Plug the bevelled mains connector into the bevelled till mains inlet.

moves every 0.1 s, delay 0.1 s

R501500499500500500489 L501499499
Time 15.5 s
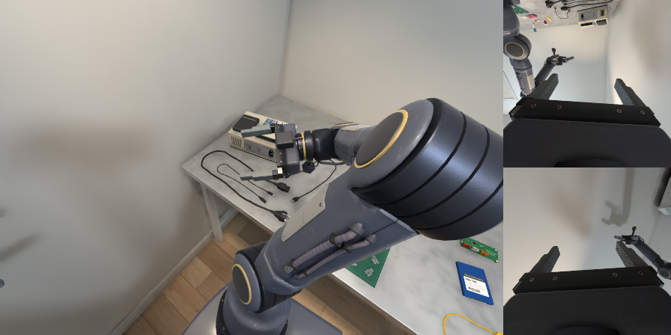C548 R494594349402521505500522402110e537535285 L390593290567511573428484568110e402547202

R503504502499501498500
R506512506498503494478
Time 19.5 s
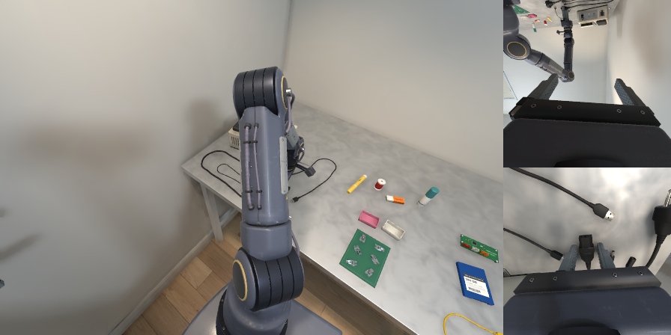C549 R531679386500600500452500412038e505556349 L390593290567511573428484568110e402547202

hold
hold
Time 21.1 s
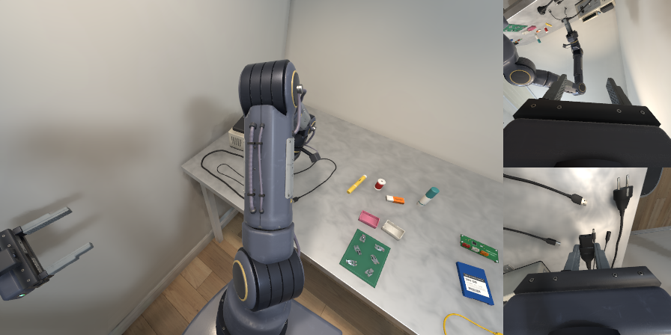C549 R524657384473595482440469426026e510551344 L419606311574502567442453566069e396555218

R481477493484514521500 L547520533515504508492
R482480493484514520500 L547521533515504508500
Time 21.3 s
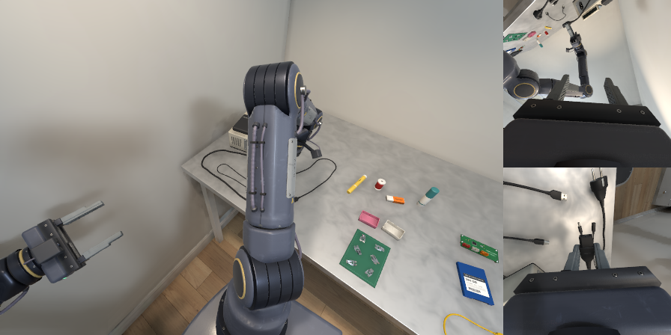C549 R520652382457587475439452437026e512553346 L430611318576500565447443562060e394560225

R482483494484514521500 L547522533515504507492e498527544
R482486494485514520500 L546521532515503507500
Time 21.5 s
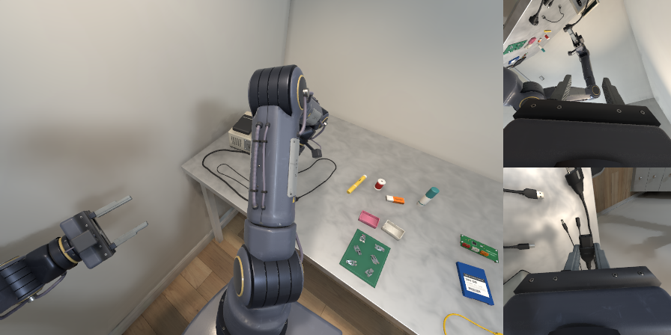C549 R516648381442576470442436450026e514556349 L440615326579497562453433557052e393565235

R482487494484515520500 L547521534515503507493
R483489493484514520500 L546520533515503506500
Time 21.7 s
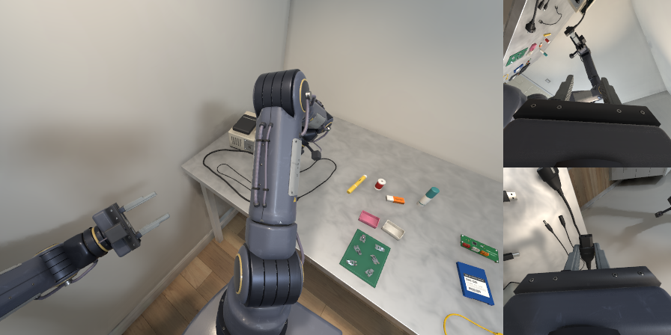C549 R512645380428562469448422465026e516559352 L450620334581494559458424550045e394572245

R483492494485514520500e514516511 L546521533516502506500
R485494495487513518500e520512506 L546521533516502506500
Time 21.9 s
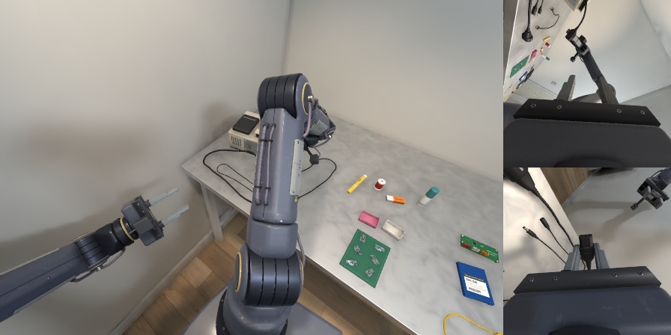C549 R508643379417547471457412480026e519563354 L461625341582491556462417542044e396580254

R488495496488511516500e523509502 L547521533516502506500
R491496497491508511500e517507501 L546520533516502506500
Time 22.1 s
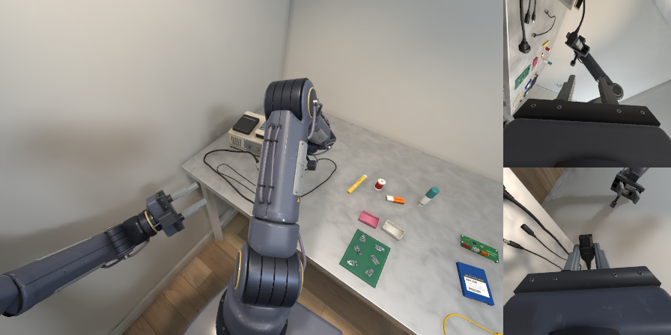C549 R505642378409532475468405493026e524565354 L471630348584488553467411532044e401589263

R494497497495505507500e511504500 L546520533516501506500
R497498498498503504500e507502500 L542519530515501505500
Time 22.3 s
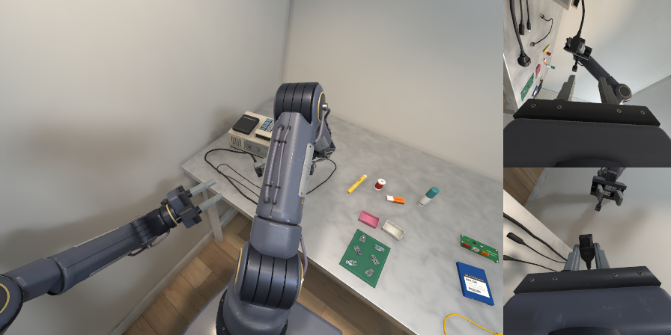C549 R503641378405524478475403501026e526565354 L481634356585485550471407521044e408597271

L538517527513501504500
L528513520510500503500
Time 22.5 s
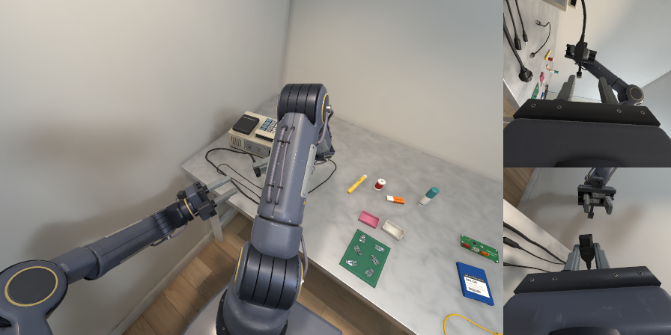C549 R502641378404521480478403502026e527566354 L490639362587483547475404511044e416605277

R500499498 L520509514507500502500
L511504507504500501500
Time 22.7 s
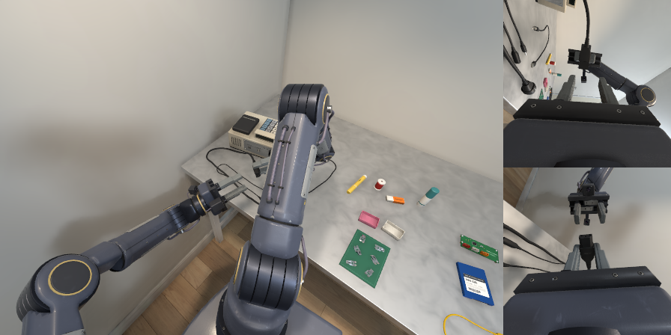C549 R502641378404522480478403502026e527566354 L496642367587481545477403505044e422609280

L503500502
hold
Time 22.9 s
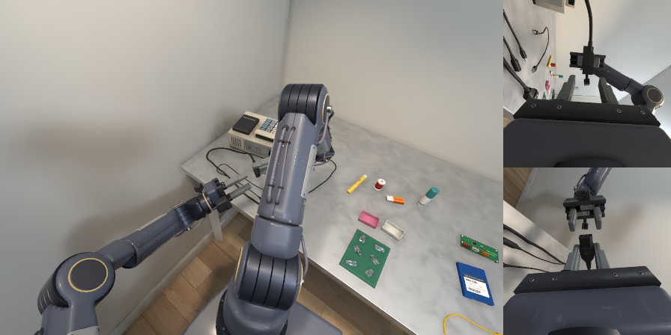C549 R502641378404522480478403502026e527566354 L498643368587481545477403503044e423610281

hold
hold
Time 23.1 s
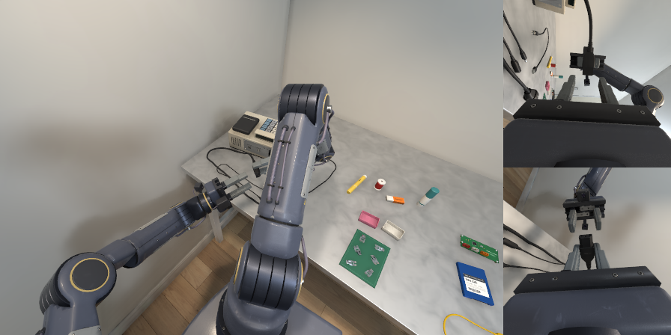C549 R502641378405522480477403502026e527566354 L498643368587481545477403503044e423610281

hold
L500498498
hold
L500498498
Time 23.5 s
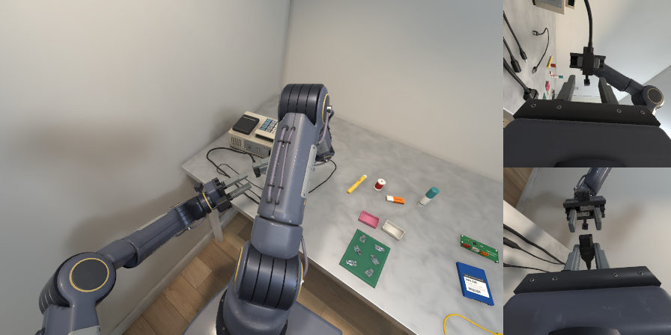C549 R502641378405522480477403502026e527566354 L498642368587481545477403503044e422610281

hold
hold
hold
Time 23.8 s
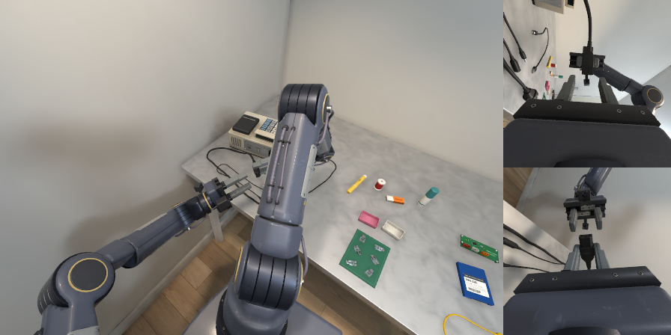C549 R502641378405522480477403502026e527566354 L498642368587481545477403503044e422610281

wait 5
L507498502501500500490
L514496505
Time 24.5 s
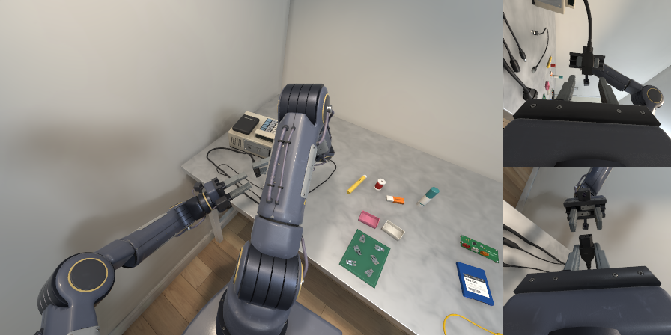C549 R502641378405522480477403502026e527566354 L499642369587481545477403502044e423610281

L518496507
L518496508
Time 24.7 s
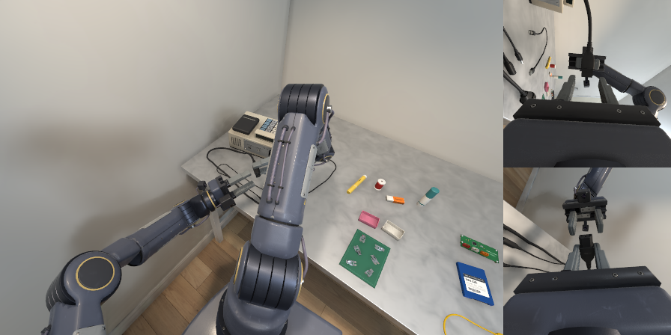C549 R502641378405522480477403502026e527566354 L502641370587480545477403502042e427611282

L514496506
L509496504
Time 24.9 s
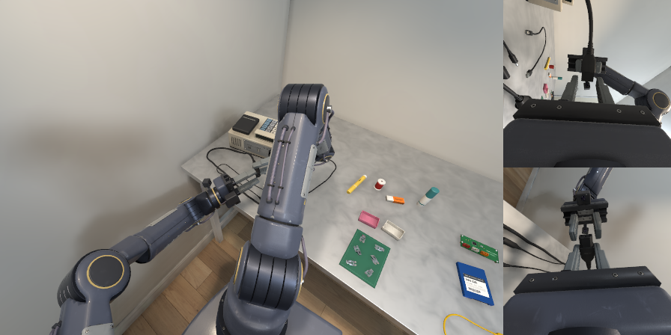C549 R502641378404522480477403502026e527566354 L506640372587481545477403502034e429611283

L505498501
hold
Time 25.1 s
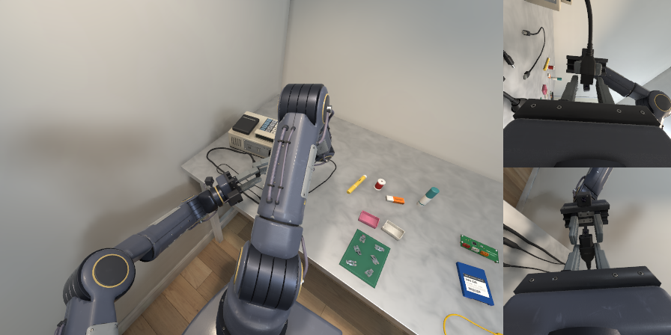C549 R502641378405522480477403502026e527566354 L507640373587481545477403502034e431612283

hold
L500499498501499500466
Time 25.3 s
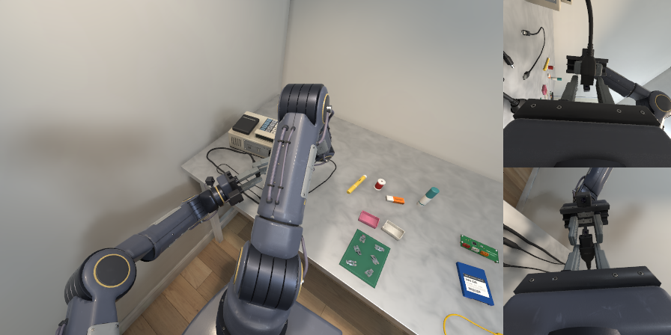C549 R502641378405522480477403502026e527566354 L507640373587481545477403502034e431612283

hold
L500499498500500500500
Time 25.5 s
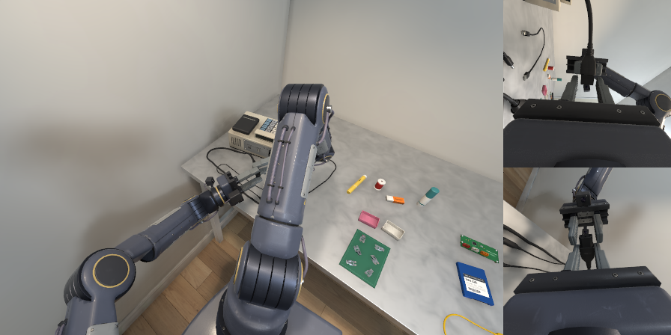C549 R502641378405522480477403502026e527566354 L507640373587480545477403501034e430612283

hold
hold
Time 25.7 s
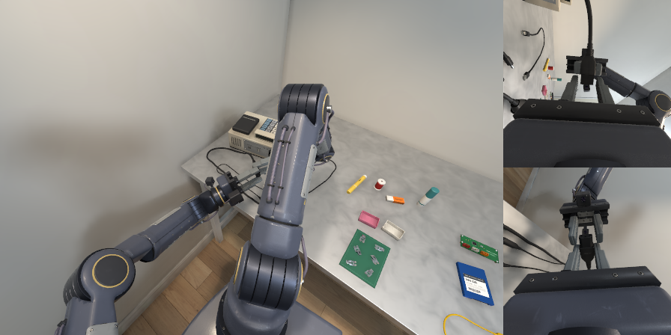C549 R502641378404522480477403502026e527566354 L507640373587480545477403501023e430612283

hold
L500499499
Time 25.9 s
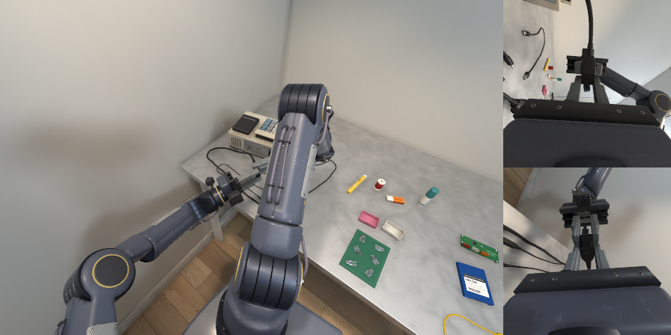C549 R502641378404522480477403502026e527566354 L507640373587480545477403502022e430612283

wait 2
R501499498500500500522
hold
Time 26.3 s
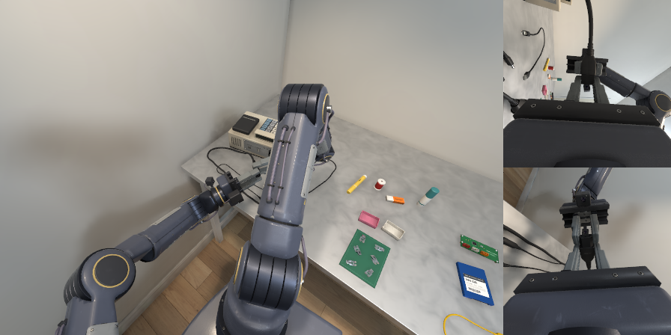C549 R502641378404522480477403502026e527566354 L507640373587480545477403502022e430612283

hold
R500499499
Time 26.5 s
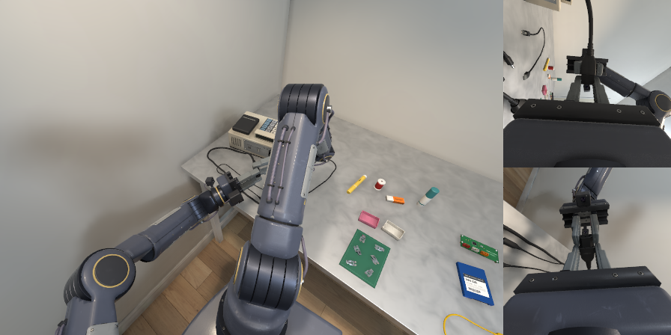C549 R502641378404522480477403502042e527566354 L507640373587480545477403502022e430612283

hold
hold
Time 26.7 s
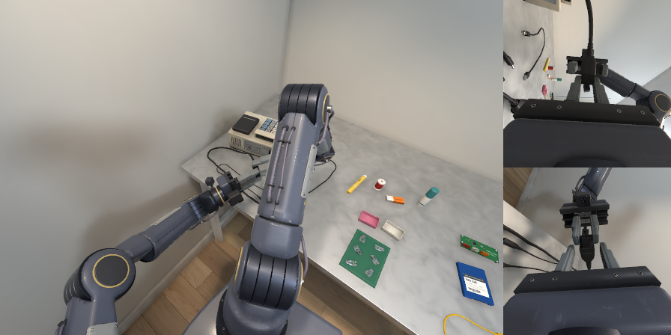C549 R502641378404522480477403502048e527566354 L507640373587480545477403502022e430612283

R500499499501499497500 L500499498500500501500
R500500499502498491500 L500499498500500503500
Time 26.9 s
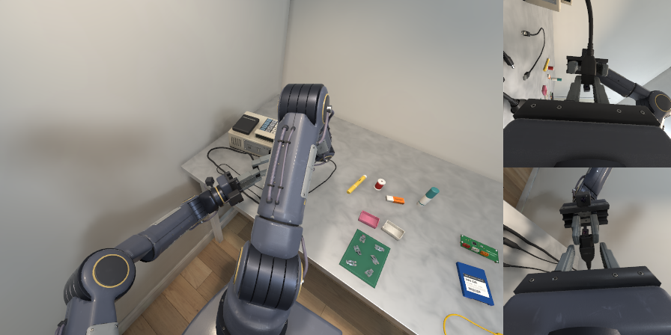C549 R502641378405523479476403502048e527565354 L507640373587481545478403502022e430611283

R499500499503496484500 L500499498499501505500
R499501499503495479500 L501499498499501506500
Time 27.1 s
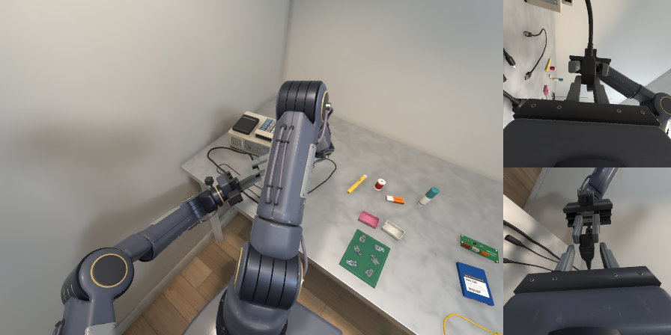C549 R502642378409534477465406499048e524561351 L507640373588484545481402503022e430610283

R500501499504495476500 L501499499499500507500
R501501498503495475500 L501500499499500508500
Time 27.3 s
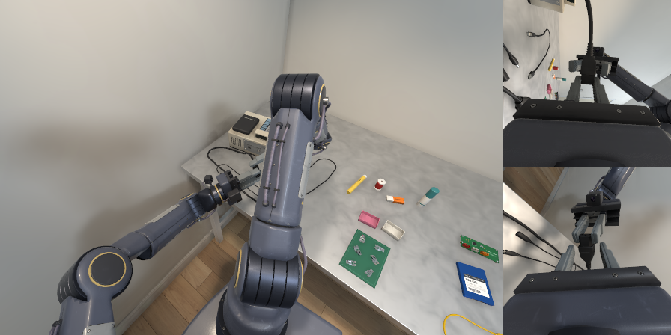C549 R502642378417551475449414495048e521555347 L507641373589489545486401504022e430607283

R501501498503495475500 L501499498499501509500
R501502499503496475500 L501499498498501509500
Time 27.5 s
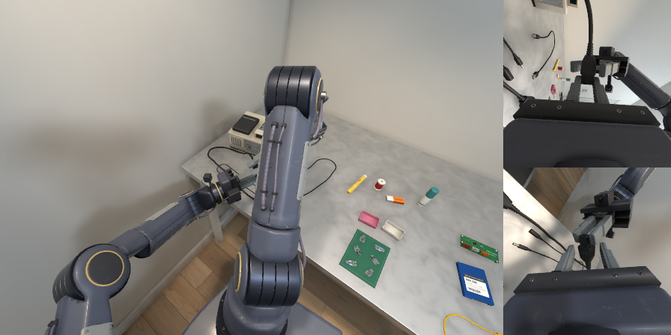C549 R502643378429566473434425491048e518550342 L507641373589495545492400505022e431604283

R502501499503496474500 L500499499498501509500
R502501498502496474500 L500499499499501509500
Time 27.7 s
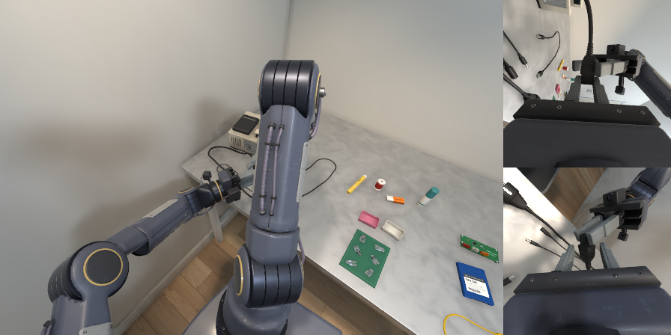C549 R502643378444579473421440488048e515546337 L507641373590502544499400506022e432600283

R502501499502497475490 L500500499499500509500
R502501499502497475500e494491487 L500500498499500509500
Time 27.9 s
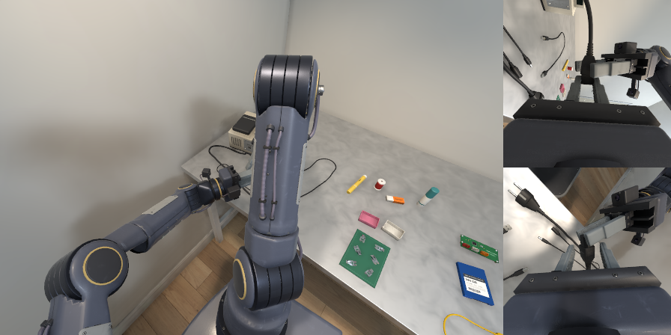C549 R503644378461588473411457485048e513543333 L507641373589509544506400507022e433597282

R502500499502497477488 L500499498499500507500
R502500500502498481500 L501499499499500505500
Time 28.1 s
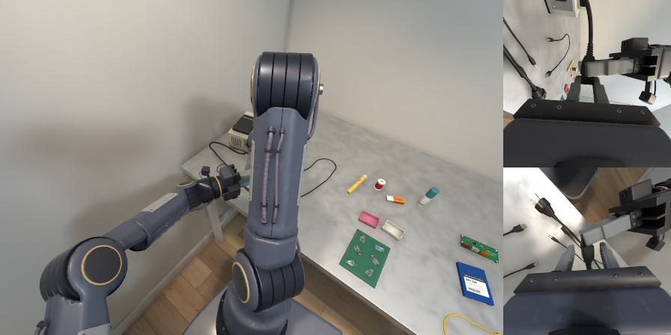C549 R503644378478594474405473483048e512541331 L507641373589514544511401508022e434594282

R501499499501499488500 L500499499499500503500
R501499499500499495500
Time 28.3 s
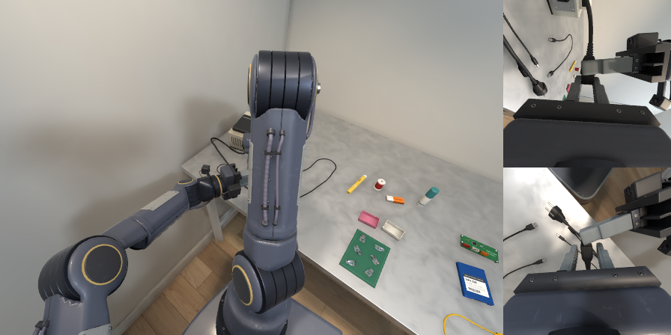C549 R504644378488596474403483482036e511541330 L507641373588516544514401509022e435592282

hold
R500499498500500500500
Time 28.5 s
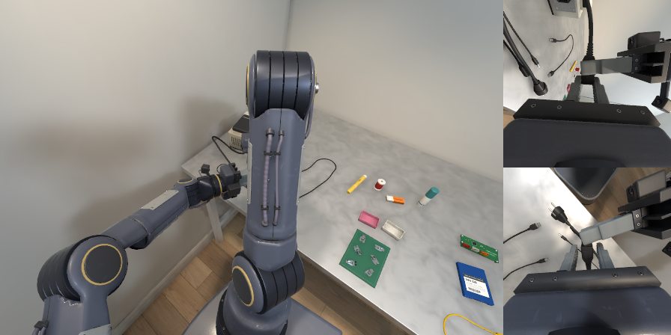C549 R504644378489596474403484481036e510541330 L507641373588517544514401510022e435592282

R500499498
hold
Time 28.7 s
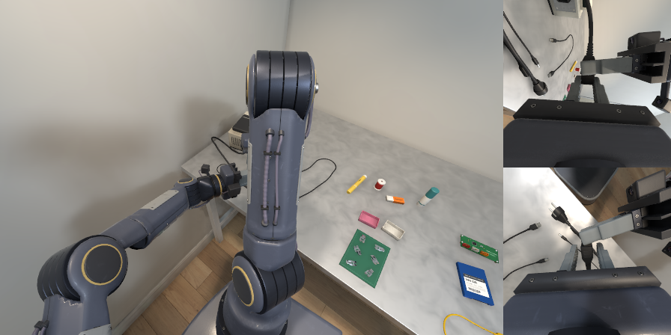C549 R504644378489596474403484481036e510541330 L507641373588517544514401510022e435592282

hold
hold
